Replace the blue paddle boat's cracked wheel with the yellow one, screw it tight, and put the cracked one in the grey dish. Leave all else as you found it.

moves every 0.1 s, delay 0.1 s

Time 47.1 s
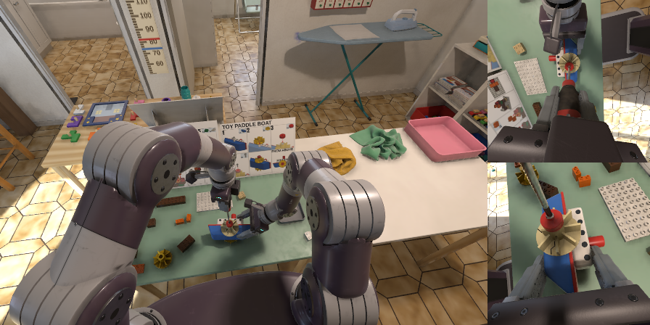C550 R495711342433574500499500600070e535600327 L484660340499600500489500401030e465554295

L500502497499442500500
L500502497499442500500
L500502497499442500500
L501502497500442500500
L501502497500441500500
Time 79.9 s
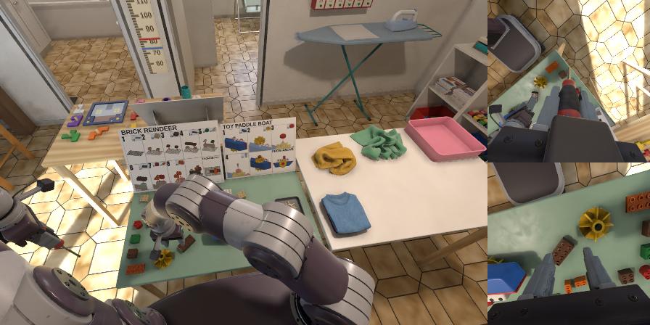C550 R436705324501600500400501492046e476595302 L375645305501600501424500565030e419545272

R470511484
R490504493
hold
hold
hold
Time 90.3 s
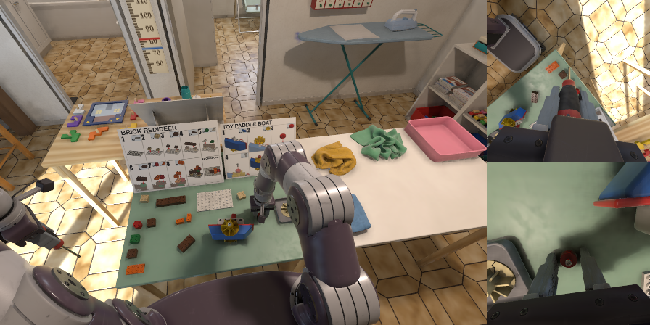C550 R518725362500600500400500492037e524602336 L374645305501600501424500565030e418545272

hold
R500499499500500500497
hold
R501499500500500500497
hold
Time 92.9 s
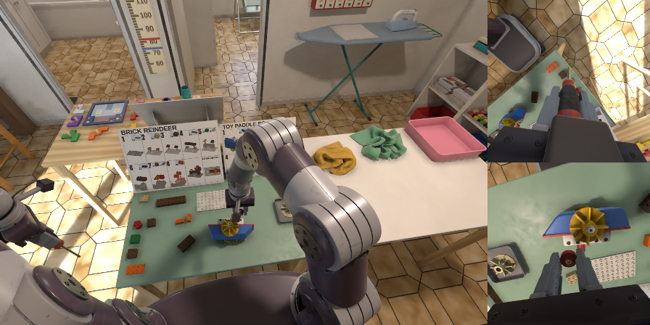C550 R494692347501600501400501492026e511572318 L374645305501600501424500565030e418545272

R490499492
hold
hold
hold
hold
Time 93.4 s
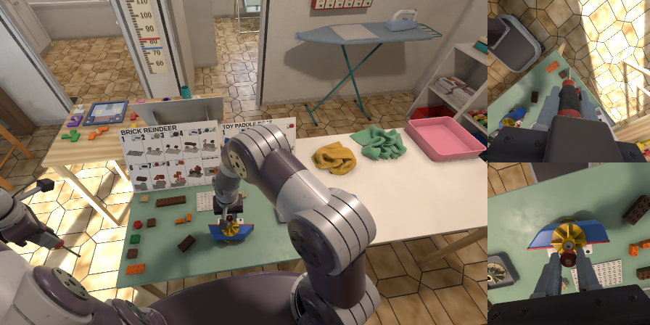C550 R487692342500600500400500492026e506572315 L374645305501600501424500565030e418545272

R500502496
R500505493
R501507493
R501506495e500506498 Le500499500
R501505498
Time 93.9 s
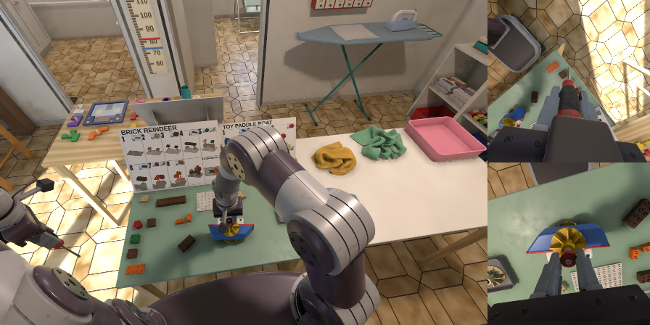C550 R487694340500600500400500492026e505573315 L374645305501600501424500565030e418545272

R501504499
R501503500
R501502501
R501501502
R501500502
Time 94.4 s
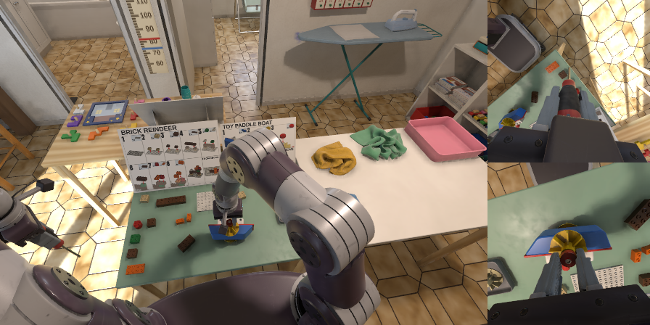C550 R487696340500600500400500492026e505575316 L374645305501600501424500565030e418544272

R501499500
R501499497
R501499496
R501499497
R501500499
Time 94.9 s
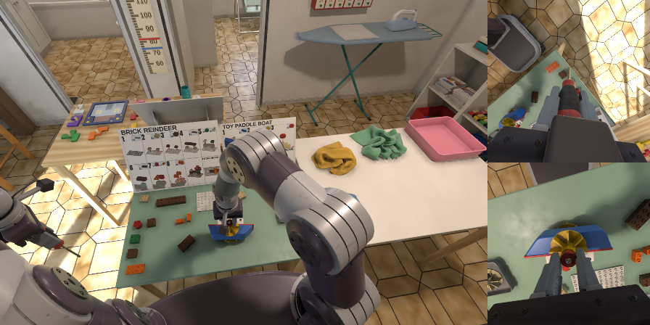C550 R487696340500600500400500492026e505576315 L374645305501600501424500565030e418544272

R501501501
R501503501
R501505500
hold
hold
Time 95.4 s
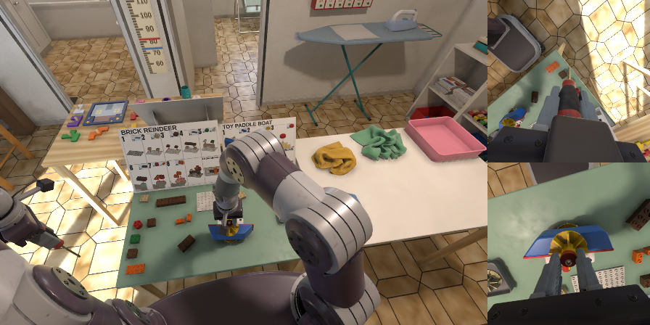C550 R487698340500600500400500492026e505577316 L374645305501600501424500565030e418544273

hold
R501502499500500500524
hold
hold
hold
R502491499500501501540 L511499502
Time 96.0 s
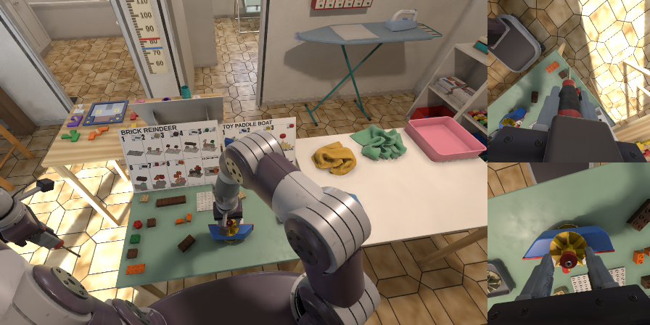C550 R487698340500600500400500492050e504577316 L374645305501600501424500565030e418544272

R503476499499502501540 L528500507
R506474499496511504515 L541500510
R512485497490525509500 L545500512
R514496498486534513500 L545501513
R514500499485537514500 L543501513
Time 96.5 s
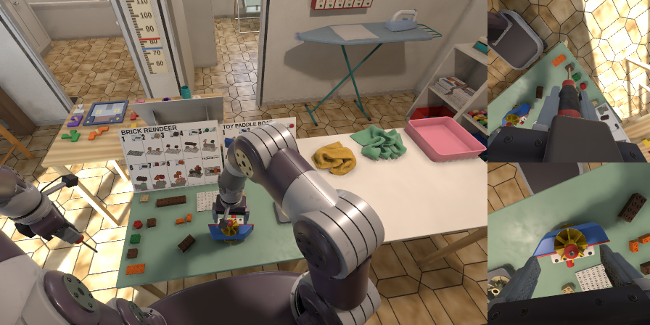C550 R489691340493600494401494510094e511571316 L388645310500600501424500565030e426542273

R514500500485538514500 L543501513
R515498500485538514500 L544501512
R515498500485538514500 L544501511
R515499501485538514500 L544501512
R514498503485537514500 L544501513
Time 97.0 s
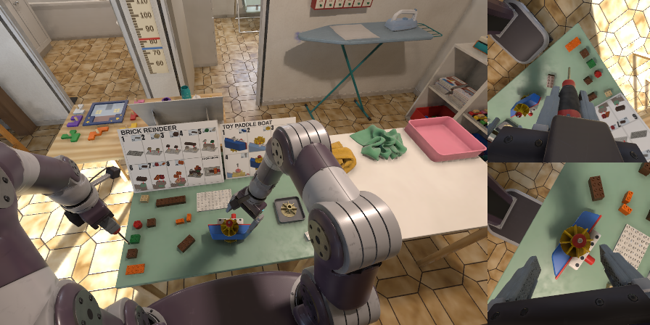C550 R497690340457589485441485579094e530576322 L413647317500600501424499565030e437540273

R515498504486537513500 L544501513
R512506503487533512500 L543501512
R505518502490525509500 L543501512
R501521501494516505500 L543502512
R500512500498507502500 L543502513
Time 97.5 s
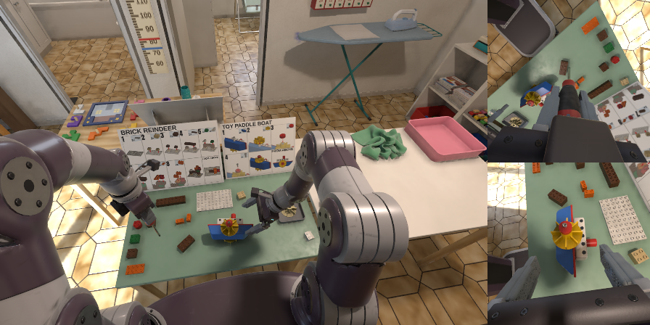C550 R502694342435576497493498600094e540583324 L433647324500600501424499565030e442540275

L543501512
L543501512
L543501512
L543501513
L542502513
